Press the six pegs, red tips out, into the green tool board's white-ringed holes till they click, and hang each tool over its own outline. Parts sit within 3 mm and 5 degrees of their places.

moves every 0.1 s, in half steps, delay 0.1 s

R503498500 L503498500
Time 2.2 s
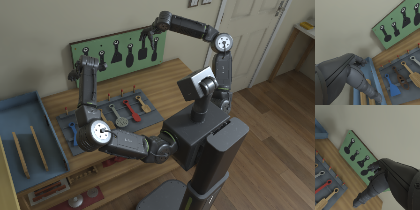C545 R511701560500600500434500575081t513490603i518589604m503590605r489590602l476588586e600672529 L440710481500600500567500425080t513510603i518411604m503410605r489410602l476412586e469688392

E490496
E464485
E430470
R504500498 E400457
E385450
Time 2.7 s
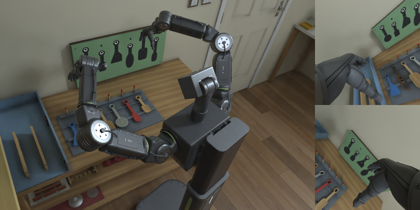C545 R511701560500600500434500575081t513490603i518589604m503590605r489590602l476588586e600672529 L440710481501600500567500425080t513510603i518411604m503410605r489410602l476412586e469688392

E389452
E412462
E446477
hold
hold
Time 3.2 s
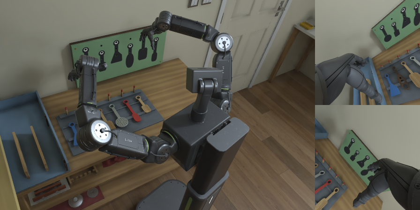C545 R511701560500600500434500575081t513490603i518589604m503590605r489590602l476588586e600672529 L440710481500600500567500425080t513510603i518411604m503410605r489410602l476412586e469688392

hold
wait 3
B500500501
B498497507
B494493517
B491488529
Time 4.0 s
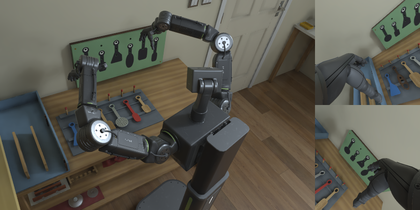C545 R511702560500600500433500574081t513490603i518589604m503590605r489590602l476588586e600672529 L439710480501600500567500426080t513510603i518411604m503410605r489410602l476412586e469688392

B488484540
B485480550
B482476558
B480473566
B479470572
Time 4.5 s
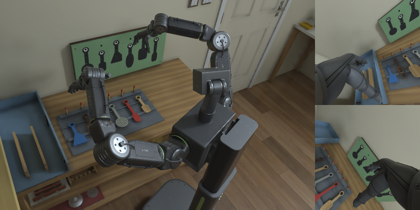C545 R503701549500600500422500563081t513490603i518589604m503590605r489590602l476588586e597672533 L446710459501600500578500437080t513510603i518411604m503410605r489410602l476412586e489688377

B478469577
B477467579
B477467581
B477466581
B477467579
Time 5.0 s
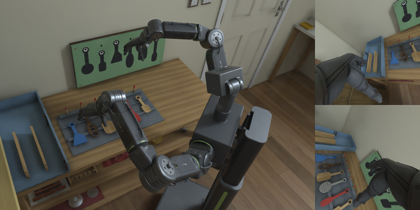C545 R495701527500600500408500539081t513490603i518589604m503590605r489590602l476588586e588672538 L464710425500600500592500461080t513510603i518411604m503410605r489410602l476412586e528688358

B478469575
B480471571
B481474565
B483477556
B486481547
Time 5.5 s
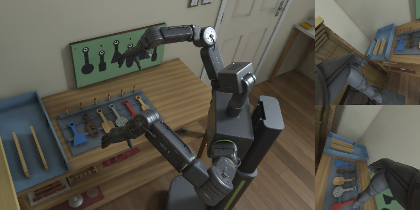C545 R492701505500600500401500513081t513490603i518589604m503590605r489590602l476588586e579672540 L490710398500600500599500488080t513510603i518411604m503410605r489410602l476412586e570688351

B489485537
B492490527
L502500499 B495494515
hold
hold
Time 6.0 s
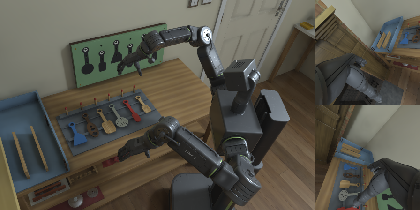C545 R493701495500600500400500500081t513490603i518589604m503590605r489590602l476588586e575672541 L504710389500600500600500500080t513510603i518411604m503410605r489410602l476412586e590688351

hold
hold
hold
hold
hold
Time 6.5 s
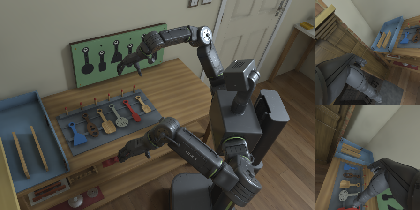C545 R493702495500600500400500500081t513490603i518589604m503590605r489590602l476588586e575672541 L504710389500600500600500500080t513510603i518411604m503410605r489410602l476412586e590688351

Ri501500500r500487501l500496502
Ri502500500m501500500r500463494l502476506
Rm502500500r502447471l505451493
Rr502459456l506450469
Rr502482463l504471462
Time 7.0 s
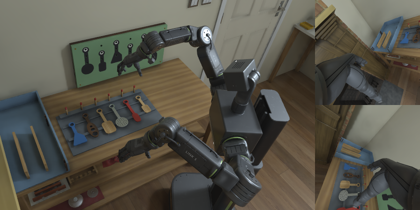C545 R493702495500600500400500500081t513490603i519589604m504590605r489552595l478562591e575672541 L504710389500600500600500500080t513510603i518411604m503410605r489410602l476412586e590688351

Rr501497482l501493471
Rr500500497l500500490
Rr500500496l500500496
R503502500l500500498
R499510496499496498500r500500497
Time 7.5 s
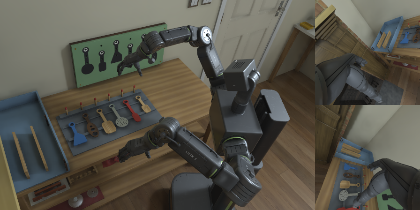C545 R493701495500600500400500500081t513489603i520589604m505590605r492534559l482532552e575672541 L504710389500600500600500500080t513510603i518411604m503410605r489410602l476412586e590688351

R497522490499490496500e478518507
R494536482497484492500e462532513
R489550476496478491500e451546518
R489564471493472490500e442560526
R486574471490468490500e435574530
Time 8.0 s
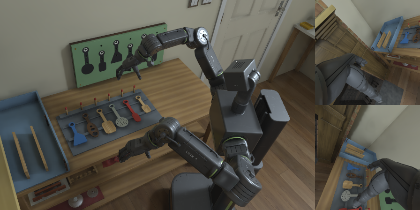C545 R492707492504600499400504493081t513489603i520589604m505590605r492534556l482532550e571676542 L505710389500600500600500500080t513510603i518411604m503410605r489410602l476412586e590688351

R487582472484466489500e433590537
R486586481482466489500e434608541
R484588495478466491500e437624546
R480588510476470495500e447638549
R477590529474476499500e463646554
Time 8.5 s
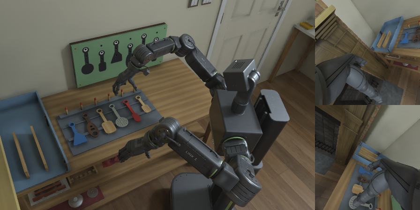C545 R489723486513599492405509469081t513489603i520589604m505590605r492534556l482532550e558695550 L504710389500600500600500500080t513510603i518411604m503410605r489410602l476412586e590688351

R476594552474484502500e480652557
R475596578475492503500e494658556
R474600603479500505500e516658558
R478604628483506507500e534650557 Le496500501
R486610649492514509500e550638555
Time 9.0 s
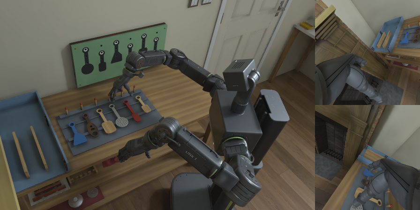C545 R483743497513596476410502457081t513489603i520589604m505590605r492534556l482532550e554726562 L504710389500600500600500500080t513510603i518411604m503410605r489410602l476412586e590688351

R498610666499518508500e568622555
R511608676506524508500e577608550
R522600682513526508500e584590547
R532590682519526506500e586570543
R542578675522524503500e583552538
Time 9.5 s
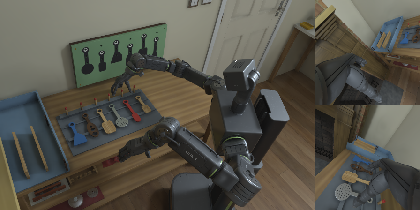C545 R482765530504596473405495469081t513489603i520589604m505590605r492534556l482532550e568751573 L504710389500600500600500500080t513510603i518411604m503410605r489410602l476412586e590689351

R549564660526522501500e575538531
R551550644527520500500e569526526
R550538625527516500500e558516522
R544526604524512499500e549508519
R537518580519510499500e538504514
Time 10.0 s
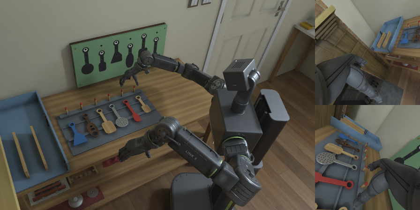C545 R491778564499599490401498483081t513489603i520589604m505590605r492534556l482532550e584759581 L505710389500600500600500500080t513510603i518411604m503410605r489410602l476412586e590688351

R527510557513508498500e524502509
R518504534509504498500e514500505
Re506502501
hold
hold
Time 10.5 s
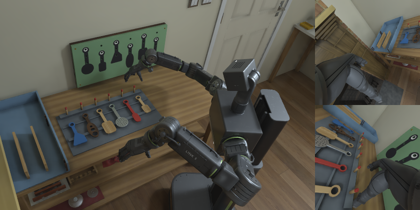C545 R496781576500600499401500488081t513489603i520589604m505590605r492534556l482532550e590759583 L504710389500600500600500500080t513510603i518411604m503410605r489410602l476412586e590689351

hold
hold
hold
R503498498
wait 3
R507514502t500504501i500493501m500496500e509494506
R509530506503500500500t500509501i500488501m500491500e517488510
R510542507t500511501i500486501m500488500e519492509
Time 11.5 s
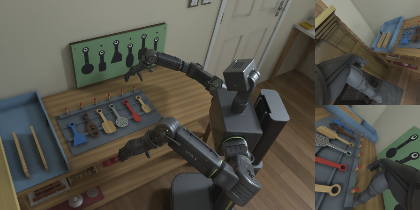C545 R496782576500600500401500488081t513492604i520585605m505587605r492534556l482532550e590759583 L504710389500600500600500500080t513510603i518411604m503410605r489410602l476412586e590689351

R508540507t500513500i500488500m500488500e514498505
R505530504500502500500t500512500i500489500m500488500
R503518500t500512500i500489500m500488500
Rt500513500i500489500m500488500
Rt500512500m500488500
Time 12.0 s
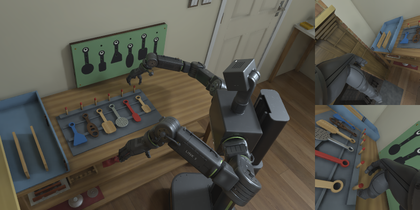C545 R497789578500600500401500488044t513510605i520565606m505568605r492534556l482532550e593758584 L504710389500600500600500500080t513510603i518411604m503410605r489410602l476412586e590689351

Rt500510500i500494500m500495500
Rt500503500i500496500m500495500
Ri500499500m500499500
Rt500508498i500494499m500494499r500500499l501501499
R494498495t500503499i500498499m500498499r500500499
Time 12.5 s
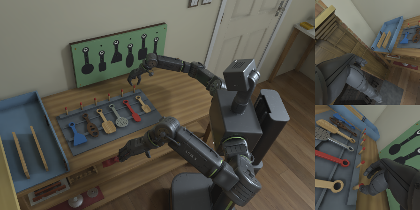C545 R497789577500600500401500489026t513520605i520558606m505559605r492534556l482532550e593758584 L504710389500600500600500500080t513510603i518411604m503410605r489410602l476412586e590689351

R475498486t501511497i500494498m500494498r500500498l500500498
R448498474t500497501i500502501m500501501r500500501l500500501
R420498459i500503501r500500501l500500501
R410496455
R419496458m500501500
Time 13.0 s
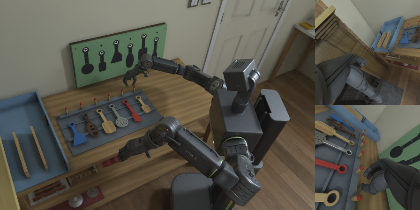C545 R488789573500600500401500489021t513523604i520556605m505557605r492534556l482533550e586762580 L505710389500600500600500500080t513510603i518411604m503410605r489410602l476412586e590689351

R443496470
R470496483
hold
hold
hold
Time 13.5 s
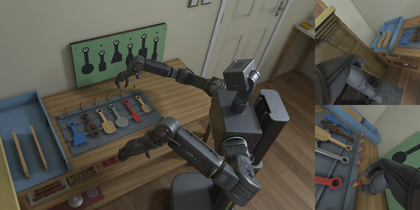C545 R479789569500600500401500489023t513521605i520557605m505557605r492534556l482533550e574763573 L505710389500600500600500500080t513510603i518411604m503410605r489410602l476412586e590689351

hold
R502518499498502501500
R502536499
R502550499
R502550499t500504500i500497500m500497500
R502536499t500506500i500495500m500495500
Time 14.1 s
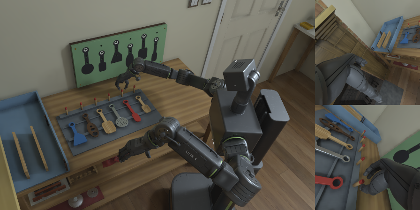C545 R479793568500600500401500489023t513521605i520557605m505557605r492534556l482533550e574765572 L505710389500600500600500500080t513510603i518411604m503410605r489410602l476412586e590689351

R503520500i500495500m500495500
Rt500505500i500494500m500495500
Rt500505500i500494500m500495500
Ri500494500m500495500
Rt500505500i500494500m500495500
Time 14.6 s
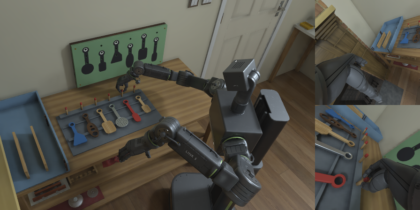C545 R478798568500600500401500489009t513529605i520550606m505550605r492534556l482533550e575767572 L504710389500600500600500500080t513510603i518411604m503410605r489410602l476412586e590689351

Rt500503499i500498499m500499499
Rt501508497i499497498m500498498r500500499l500500499
R502484499t501512495i499496497m500496497r500500497l500500498
R502458499t501513495i499495498m500494497l501500498
R502424499t501511496i499494498l501500498
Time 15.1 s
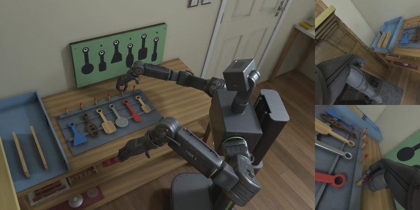C545 R479798569500600500401500489005t513531604i520547605m505549605r492534555l482533549e575767572 L504710389500600500600500500080t513510603i518411604m503410605r489410602l476412586e590689351

R502396499r500500498l501500498e487446517
R502390499r500500498e487430522
R503398500r500500498l500500498e489426523
R504424499e493440518
R503454500r500500498l500500498e496466508
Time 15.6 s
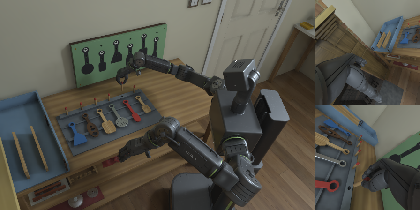C545 R478780568500600500401500489004t513531604i520546605m506549605r492534551l483533546e573757575 L505710389500600500600500500080t513510603i518411604m503410605r489410602l476412586e590689351

R503480500
hold
Rm499493497r500501498l500501498
hold
hold
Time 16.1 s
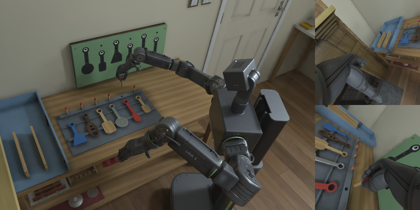C545 R478774569500600500401500489004t513531604i520546605m506549605r492534549l482533544e573752577 L504710389500600500600500500080t513510603i518411604m503410605r489410602l476412586e590689351

R502490499e497492500 L502492499e498490501
R502478499r500501499l500501500e497480500 L502478499e498476501
R502460499e497462500 L503460500e498460501
R503444498e496450498 L504444499e498448504
R503432498e496444498 L504432499e496442505
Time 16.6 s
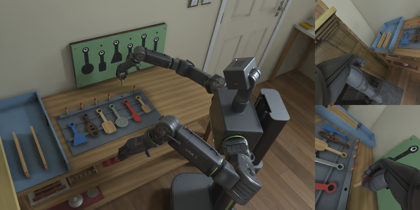C545 R478771569500600500401500489003t513531604i520546605m505549605r492535547l482535543e573749577 L504707389500600500600500500080t513510603i518411604m503410605r489410602l476412586e590686351

R502434499e496444498 L503436498e496442505
R502440499e496446498 L502440499e495444504
R502446499e496448498 L502446499e497446502
R503448500e499448498 L503448500e496448501
R503446500e499448498 L503448500e497446500
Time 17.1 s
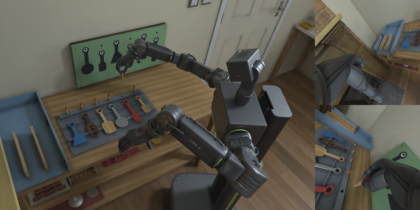C545 R478759568500600500401500489003t513531604i520546605m505549605r492535547l482535543e572738577 L504694389500600500600500500080t513510603i518411604m503410605r489410602l476412586e590674352

R503444500e499446498 L504446499e497444500
R503440498e496444498 L503442498e498442501
R503446498e499446498 L503446498e498444501
R502456499e499450498 L502458499e499450498
L503474500e499466498
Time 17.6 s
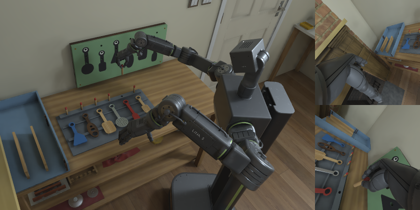C545 R479747568500600500401500489003t513531604i520546605m505549605r492535547l482535543e572727577 L504683389500600500600500500080t513510603i518411604m503410605r489410602l476412586e590663352

hold
hold
L502498499
hold
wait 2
R503496498e494512492
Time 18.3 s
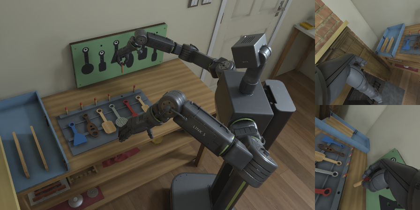C545 R478745569500600500401500489003t513531604i520546605m505549605r492535547l482535543e573722577 L504680389500600500600500500080t513510603i518411604m503410605r489410602l476412586e590659351

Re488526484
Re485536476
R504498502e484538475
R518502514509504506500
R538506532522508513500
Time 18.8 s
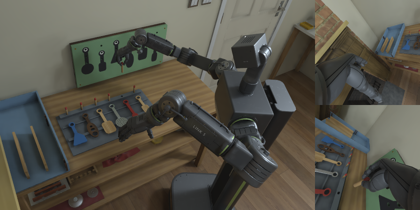C545 R478744569500600500401500489003t513531604i520546605m505549605r492535547l482535543e571727574 L504680389500600500600500500080t513510603i518411604m503410605r489410602l476412586e590658351

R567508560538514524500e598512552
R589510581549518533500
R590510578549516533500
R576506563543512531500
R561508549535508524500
